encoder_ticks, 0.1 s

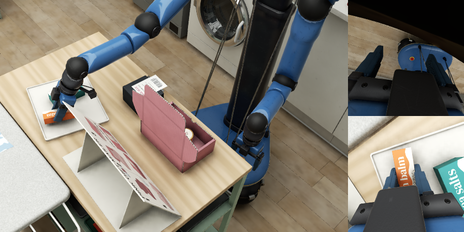R joints 6 59 36 -11 -72 27, 807 -327 903, 36 -22 -91, -52 -85 0, 36. L joints 8 -4 111 0 -106 -8, 404 261 745, 1 0 -100, 0 -100 0, 94. Torso joints 613. Base. Camera 1351 558 2072, -54 -37 -76, -63 78 7
2111,2715,2452,1919,1234,2359,36,2139,2000,3309,2048,838,1957,94,613,0,0,2048

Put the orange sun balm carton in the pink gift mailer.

2115,2661,2626,1945,1156,2325,26,2139,2000,3310,2048,838,1957,94,613,0,0,2048
